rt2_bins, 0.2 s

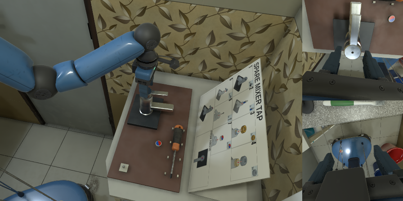R 454 -81 141, 0 0 -100, 0 -100 0, 94. L 501 450 163, 0 0 -100, -14 -99 0, 50. Base. Camera 583 -70 786, -7 60 -80, 99 16 3

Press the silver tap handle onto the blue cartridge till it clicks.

0 128 128 128 128 128 128 0 128 128 128 127 129 128 136 128 128 128
